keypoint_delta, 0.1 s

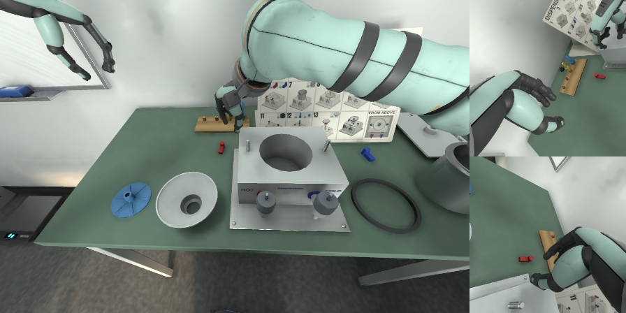R -21 237 310, 0 100 -1, -63 1 78, 17, tips 13 19 104, 13 60 105, 5 36 63. L -252 106 313, 0 100 0, -55 0 -84, 26, tips 12 -20 104, 21 -58 106, 5 -59 106. Base. Camera 392, -4 75 66, 100 5 0

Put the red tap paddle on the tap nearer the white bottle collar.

R480523541502501503496501498t500500500i500501500m500500501 L500500500498500496503500503t500500500i500500500 B500500500
